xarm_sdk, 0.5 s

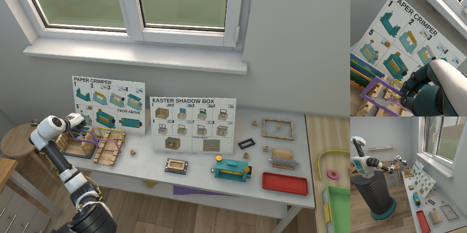R 572 -352 237, 4 -7 -100, 55 -83 8, 0, tips 15 41 124, 23 53 125, 6 53 126, -10 41 57, -22 42 52. Base. Camera -317 -238 1202, 50 -39 -78, -68 -73 -7
arm.set_servo_cartesian([571.7, -351.7, 236.9, 175.2, 0.3, 33.5])
arm.set_gripper_position(0)
arm.move_thumb(14.8, 41.3, 124.3)
arm.move_index(23.4, 53.5, 125.1)
arm.move_middle(6.2, 53.3, 125.5)
arm.move_ring(-9.6, 41.4, 57.0)
arm.move_little(-21.7, 41.6, 51.5)
base.move(0.0, 0.0, 0.0)

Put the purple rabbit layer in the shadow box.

arm.set_servo_cartesian([669.2, -327.5, 231.1, 174.9, -0.1, 33.5])
arm.move_thumb(16.0, 56.2, 118.5)
arm.move_index(22.5, 47.6, 123.1)
arm.move_middle(5.5, 45.4, 121.6)
arm.move_ring(-10.6, 42.2, 56.1)
arm.move_little(-21.1, 40.8, 52.0)
base.move(-0.1, 0.0, 0.0)
